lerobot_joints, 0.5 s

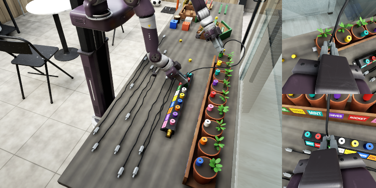R joints 11 35 83 47 -40 -35 11, 519 -193 74, 68 24 -69, 35 -94 2, 13. L joints -3 55 43 49 -60 -22 41, 660 88 134, 65 -35 -68, -47 -88 1, 13. Torso joints 894. Base. Camera 611 -1025 742, -27 67 -69, 93 37 0
{"right_j1.pos": 10.7, "right_j2.pos": 35.2, "right_j3.pos": 83.2, "right_j4.pos": 47.3, "right_j5.pos": -39.9, "right_j6.pos": -34.7, "right_j7.pos": 11.4, "right_grip.pos": 13, "left_j1.pos": -2.8, "left_j2.pos": 55.2, "left_j3.pos": 42.5, "left_j4.pos": 49.4, "left_j5.pos": -59.9, "left_j6.pos": -21.8, "left_j7.pos": 40.9, "left_grip.pos": 13, "t1.pos": 894.4, "forward.pos": 0.0, "left.pos": 0.0, "turn_left.pos": 0.0}

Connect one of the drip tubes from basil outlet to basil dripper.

{"right_j1.pos": 10.5, "right_j2.pos": 39.5, "right_j3.pos": 81.5, "right_j4.pos": 45.2, "right_j5.pos": -40.1, "right_j6.pos": -33.5, "right_j7.pos": 11.8, "right_grip.pos": 0, "left_j1.pos": -3.0, "left_j2.pos": 59.5, "left_j3.pos": 40.1, "left_j4.pos": 48.1, "left_j5.pos": -61.4, "left_j6.pos": -20.8, "left_j7.pos": 42.5, "left_grip.pos": 0, "t1.pos": 892.3, "forward.pos": -0.2, "left.pos": 0.2, "turn_left.pos": 0.0}
